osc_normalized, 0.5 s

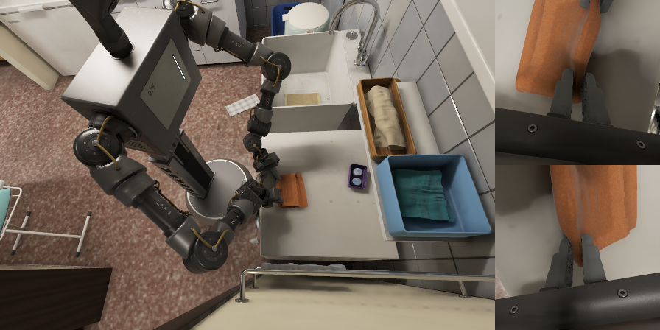R 510 -143 36, 50 17 -85, 80 28 53, 12. L 478 -45 39, 60 -40 -69, -80 -28 -53, 12. Base. Camera 564 -398 1042, -22 35 -91, 95 27 -12

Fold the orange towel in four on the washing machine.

[-0.039, -0.009, -0.001, 0.000, 0.000, 0.000, 0.49, -0.040, -0.009, -0.001, 0.000, 0.000, 0.000, 0.49, 0.000, 0.000, 0.000]
